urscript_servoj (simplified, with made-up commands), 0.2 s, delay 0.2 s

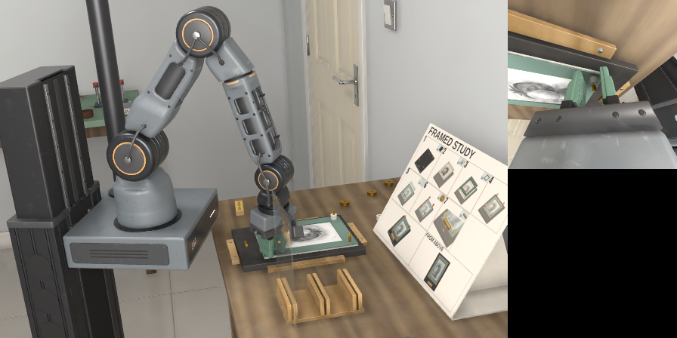R joints 1 28 136 13 23 -152, 349 12 41, -10 9 -99, -65 -76 0, 26. Torso joints 539. Base. Camera 610 -1325 711, -20 92 -33, 98 19 -8
servoj([0.0164, 0.4959, 2.3674, 0.2282, 0.3933, -2.6615])
rq_move(185)
set_torso([0.539])
set_base([0.000, 0.000, 0.0000])

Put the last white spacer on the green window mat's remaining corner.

servoj([-0.0970, 0.4482, 2.2585, 0.1765, 0.5229, -2.3813])
rq_move(162)
set_base([0.000, 0.000, -0.0002])
